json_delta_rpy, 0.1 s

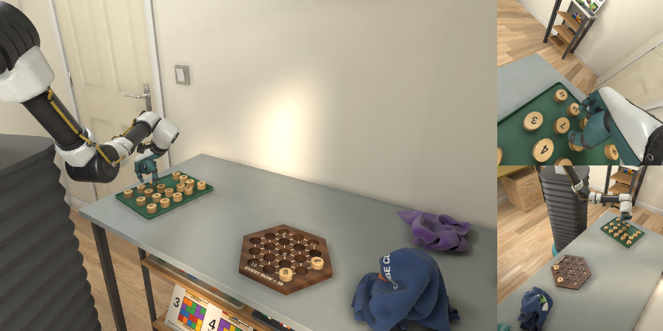R 493 -146 836, 0 0 -100, 30 95 0, 28, tips 15 17 124, 16 77 126, 6 43 74, -10 40 66, -22 39 59. Base. Camera -492 -715 1359, 90 18 -40, 19 -98 -1

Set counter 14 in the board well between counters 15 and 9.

{"arm": {"position": {"x": 2.3, "y": 6.5, "z": -1.4}, "rotation": {"roll": -0.1, "pitch": -0.1, "yaw": 1.4}}}
